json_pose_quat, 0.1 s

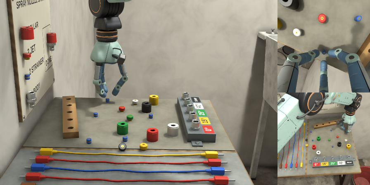R 521 -367 35, 0 0 -100, 98 21 0, 24, tips 0 -20 147, 17 10 146, -17 10 146. Camera 229 575 373, 19 -92 -33, -98 -21 2
{"arm": {"position": [0.521, -0.367, 0.035], "rotation": [0.003, -0.630, -0.777, 0.000], "gripper": 0.024, "thumb": [0.000, -0.020, 0.147], "index": [0.017, 0.010, 0.146], "middle": [-0.017, 0.010, 0.146]}}

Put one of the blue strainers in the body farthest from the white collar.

{"arm": {"position": [0.522, -0.367, 0.034], "rotation": [0.002, -0.630, -0.777, -0.002], "index": [0.018, 0.011, 0.147], "middle": [-0.018, 0.010, 0.146]}}
